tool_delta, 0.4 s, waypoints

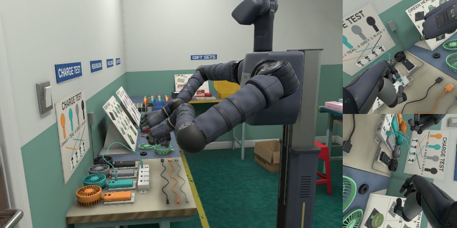R -155 380 1397, -67 58 46, -57 -1 -82, 7, tips 18 31 106, 18 63 108, 6 43 74, -10 40 66, -22 39 59. L -73 401 1181, -13 97 21, 98 16 -14, 12, tips 17 -28 106, 18 -66 107, 6 -44 74, -10 -40 66, -21 -39 59. Base. Camera 521, -1 21 98, 100 3 0

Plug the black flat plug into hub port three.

R491476510505500502499t500500500i500500500m500500500r500501500l501500500 L558516542495529478500t501499500i500500500m500500500r500500500l499500500 B500500500
